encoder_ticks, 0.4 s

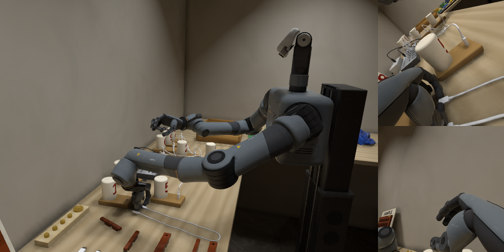R joints 10 53 -26 120 33 -5 67, 587 -105 256, 32 87 -36, 82 -7 57, 34, tips 17 21 123, 26 72 125, 6 72 125, -13 40 67. L joints 56 36 -54 63 101 -71 -75, 618 112 0, 0 -1 -100, 16 99 -1, 0, tips 17 -33 107, 25 -56 108, 6 -44 67, -13 -40 59. Torso joints 694. Base. Camera 357 1090 607, 8 -96 -26, -100 -9 3
2165,2649,1748,3414,2418,1994,2812,34,17,21,123,26,72,125,6,72,125,-13,40,67,2680,2453,1430,2764,3203,1240,1193,0,17,-33,107,25,-56,108,6,-44,67,-13,-40,59,694,0,0,2048

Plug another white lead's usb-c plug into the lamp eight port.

2165,2649,1748,3415,2418,1993,2812,35,17,21,123,25,73,125,6,73,125,-13,40,67,2682,2466,1435,2785,3203,1233,1208,0,18,-43,103,24,-46,103,6,-45,63,-13,-41,58,694,0,0,2048
